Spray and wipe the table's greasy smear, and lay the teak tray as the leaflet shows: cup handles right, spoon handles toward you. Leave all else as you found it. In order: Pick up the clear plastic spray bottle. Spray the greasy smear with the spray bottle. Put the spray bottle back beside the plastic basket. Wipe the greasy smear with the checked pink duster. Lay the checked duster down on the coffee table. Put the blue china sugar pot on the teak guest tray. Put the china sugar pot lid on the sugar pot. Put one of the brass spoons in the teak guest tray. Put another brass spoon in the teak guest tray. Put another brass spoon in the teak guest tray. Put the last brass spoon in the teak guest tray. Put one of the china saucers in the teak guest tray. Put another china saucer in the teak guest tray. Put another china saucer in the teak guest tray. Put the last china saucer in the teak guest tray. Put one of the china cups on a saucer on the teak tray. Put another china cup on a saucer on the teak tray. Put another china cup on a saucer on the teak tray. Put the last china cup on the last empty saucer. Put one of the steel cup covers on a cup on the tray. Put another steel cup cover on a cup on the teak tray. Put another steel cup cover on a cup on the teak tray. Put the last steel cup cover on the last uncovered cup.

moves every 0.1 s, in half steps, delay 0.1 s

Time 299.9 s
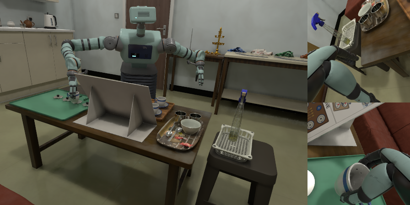C520 R388603527500600500519500402052t513505605i518569606m503570605e346539612 L588584583500600500490500599081t513511603i518411604m503411605e603555677

R606496536500506500500
R606496534500506498500
R604496533500506498500
R604496535500506498500
R604496535500506500500
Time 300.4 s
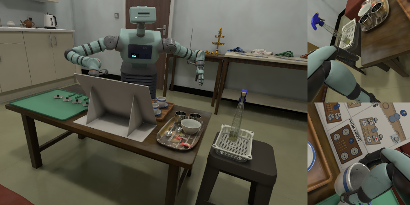C520 R418603536500600500513500401052t513505605i518569606m503570605e354555604 L588584583500600500490500599081t513511603i518411604m503411605e603555677

R596498531500506500500
R584496528
R561496520502502500500
R539496513502502500500
R518498507
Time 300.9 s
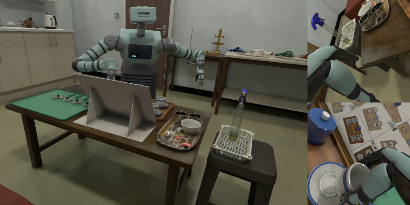C520 R442602544500600500508500400052t513505605i518569606m503570605e370570593 L588584583500600500490500599081t513511603i518411604m503411605e603555677

R504498504
hold
hold
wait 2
R498496502498502500500
hold
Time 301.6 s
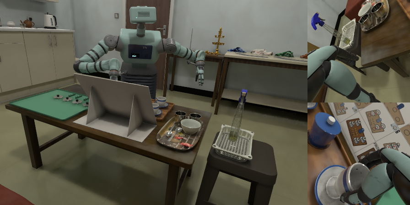C520 R444603544500600500508500400052t513505605i518569606m503570605e372571592 L588584583500600500490500599081t513511603i518411604m503411605e603555677

R498498500500500500500
hold
R498496502
hold
R500504500
R504520498500498502500
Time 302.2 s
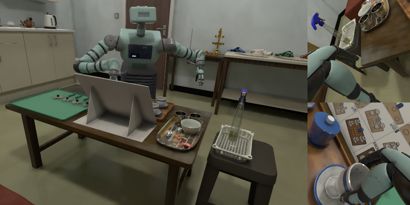C520 R444603544500600500507500400052t513505605i518569606m503570605e372571592 L588584583500600500490500599081t513511603i518411604m503411605e603555677

R504530496
R502530498500498502500
R500526502
R500520502i499495499m501497499
R500510502
